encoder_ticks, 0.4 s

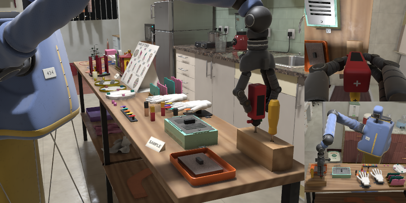R joints 122 16 -133 66 -69 41 104, 976 -192 1009, 2 2 -100, 85 53 3, 35, tips 0 -29 175, 15 29 177, -15 29 178. Torso joints 552. Base. Camera 950 -1260 1300, -27 93 -25, 96 27 -4
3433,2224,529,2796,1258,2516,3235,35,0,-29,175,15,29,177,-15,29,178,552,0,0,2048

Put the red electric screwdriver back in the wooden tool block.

3432,2224,528,2794,1258,2517,3234,41,0,-33,175,15,32,178,-15,32,178,552,0,0,2048
